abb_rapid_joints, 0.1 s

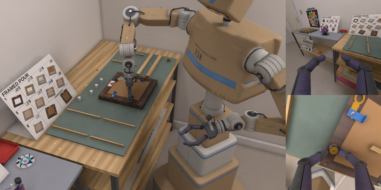R joints 93 43 -124 104 -58 -6 -93, 348 -321 874, 0 0 -100, -46 -89 0, 28, tips 0 -23 146, 0 22 146. L joints -21 41 -50 132 38 -17 97, 332 180 969, 90 -33 -27, -35 -94 0, 42, tips 0 30 146, 0 -29 147. Torso joints 583. Base. Camera 968 905 1937, -40 -69 -61, -87 50 1
T_ROB_R: MoveAbsJ [92.5,42.5,-124.2,104.1,-57.8,-6.2,-93.4], vmax, fine, tool0;
T_ROB_R: g_MoveTo 28.4;
T_ROB_R: Set_thumb [0.0,-22.6,145.9];
T_ROB_R: Set_index [0.0,22.4,146.1];
T_ROB_L: MoveAbsJ [-21.3,40.9,-49.9,131.6,38.1,-16.8,97.5], vmax, fine, tool0;
T_ROB_L: g_MoveTo 42.2;
T_ROB_L: Set_thumb [0.0,29.7,146.2];
T_ROB_L: Set_index [0.0,-29.2,146.7];
Set_torso [582.6];
Set_base [0.0,0.0,0.0];

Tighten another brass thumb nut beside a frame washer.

T_ROB_R: MoveAbsJ [92.8,42.7,-124.3,104.2,-57.8,-6.0,-123.4], vmax, fine, tool0;
T_ROB_R: Set_thumb [0.0,-21.8,145.9];
T_ROB_R: Set_index [0.0,21.7,146.0];
T_ROB_L: MoveAbsJ [-21.3,41.1,-49.9,132.4,38.3,-17.4,97.1], vmax, fine, tool0;
T_ROB_L: g_MoveTo 42.5;
T_ROB_L: Set_thumb [0.0,29.9,145.9];
T_ROB_L: Set_index [0.0,-29.7,146.5];
Set_torso [579.0];
Set_base [0.1,0.0,0.0];
